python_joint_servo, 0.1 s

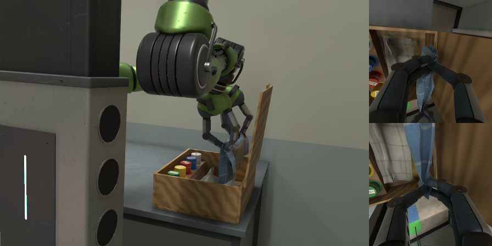R joints -1 -32 135 18 -101 92, 288 -239 989, 1 -38 -93, 3 -93 38, 0, tips 0 -10 141, 12 2 144, -12 2 145. L joints -40 14 83 50 -58 119, 476 -236 988, 1 -38 -93, 3 -93 38, 0, tips 0 6 141, 12 -7 145, -12 -5 145. Torso joints 784. Base. Camera -561 -433 1200, 92 34 -18, 36 -93 5
right.servo_j([-0.010, -0.564, 2.354, 0.316, -1.762, 1.607])
right.gripper.move(0.000)
right.move_thumb(0.000, -0.010, 0.141)
right.move_index(0.012, 0.002, 0.144)
right.move_middle(-0.012, 0.002, 0.145)
left.servo_j([-0.706, 0.245, 1.454, 0.876, -1.004, 2.074])
left.gripper.move(0.000)
left.move_thumb(0.000, 0.006, 0.141)
left.move_index(0.012, -0.007, 0.145)
left.move_middle(-0.012, -0.005, 0.145)
torso.move(0.784)
base.move(0.000, 0.000, 0.000)

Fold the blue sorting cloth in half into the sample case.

right.servo_j([0.012, -0.573, 2.270, 0.257, -1.671, 1.549])
right.move_thumb(0.000, 0.005, 0.134)
right.move_index(0.012, -0.010, 0.137)
right.move_middle(-0.012, -0.012, 0.137)
left.servo_j([-0.713, 0.266, 1.311, 1.008, -0.903, 1.924])
left.move_thumb(0.000, -0.009, 0.134)
left.move_index(0.012, 0.008, 0.137)
left.move_middle(-0.012, 0.008, 0.138)
base.move(0.000, 0.000, -0.001)
